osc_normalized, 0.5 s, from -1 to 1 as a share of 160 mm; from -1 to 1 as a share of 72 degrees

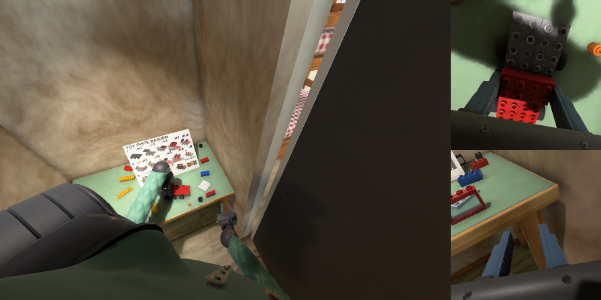R 504 210 -8, 82 47 -33, 48 -88 -5, 35. L 433 560 54, 0 -1 -100, 88 47 0, 63. Base. Head 25 45. Camera 126 35 912, 64 30 -71, 42 -91 0

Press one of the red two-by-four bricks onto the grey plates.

[0.001, 0.002, -0.001, 0.000, 0.000, 0.000, 0.37, 0.001, 0.005, 0.040, 0.000, 0.000, 0.000, 0.04, 0.000, 0.000, 0.000, 0.000, 0.000]
